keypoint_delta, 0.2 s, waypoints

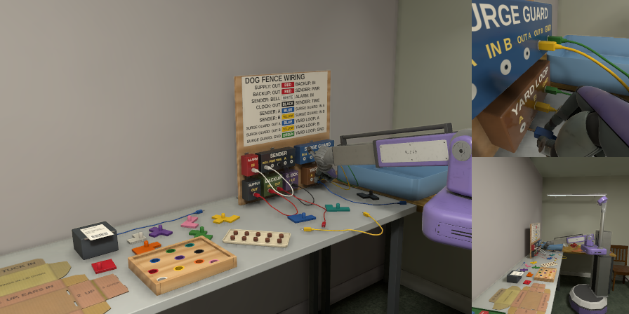R 362 566 1919, -37 80 47, 81 3 59, 0, tips 17 38 122, 16 61 122, 7 33 72, -8 29 64, -17 31 58. Base. Camera 626, -1 22 97, 100 3 0

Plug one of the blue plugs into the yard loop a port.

R496500506497500497504500502t501507497i501494499m500500500r499500498l501500501 B500500500
